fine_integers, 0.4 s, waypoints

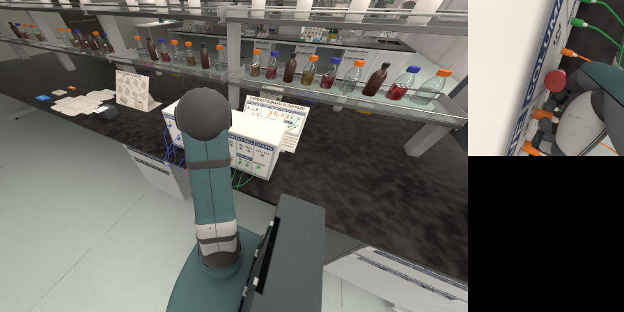R 342 -458 994, 70 -52 -49, -55 5 -84, 0, tips 16 36 105, 18 57 108, 7 45 63. Base. Head -66 46. Camera -26 102 1559, 29 -64 -72, -91 -41 0
34214,-45787,99438,-14107,20253,-13698,13,1564,3600,10540,1836,5743,10782,660,4483,6259,0,0,0,-11492,7981

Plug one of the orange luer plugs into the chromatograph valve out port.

34214,-45787,99438,-14343,20117,-13635,335,1575,3266,10577,1838,6031,10793,658,4480,6269,-11,0,-5,-11465,7980
